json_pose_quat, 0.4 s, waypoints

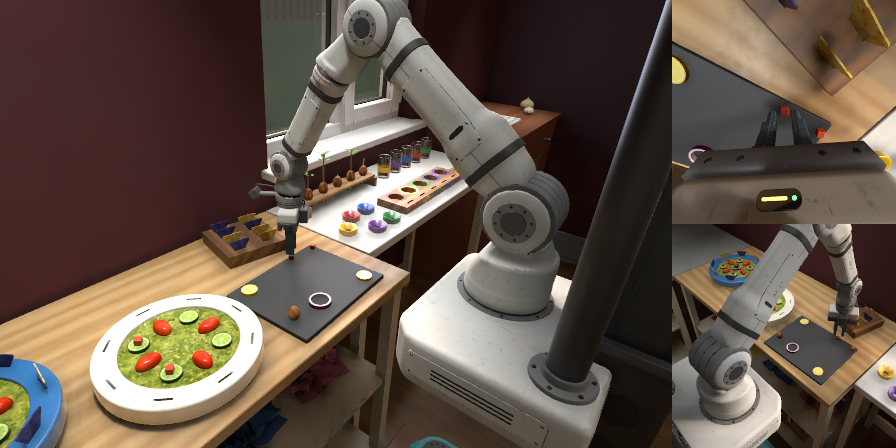R 585 19 850, 0 0 -100, 60 -80 0, 20. Base. Camera -101 689 1406, 56 -69 -45, -77 -64 3
{"arm": {"position": [0.585, 0.019, 0.850], "rotation": [0.001, -0.949, -0.314, 0.001], "gripper": 0.020}, "base": [0.000, 0.000, 0.000]}

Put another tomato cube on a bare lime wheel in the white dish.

{"arm": {"position": [0.587, 0.019, 0.825], "rotation": [0.001, -0.945, -0.326, 0.001]}}
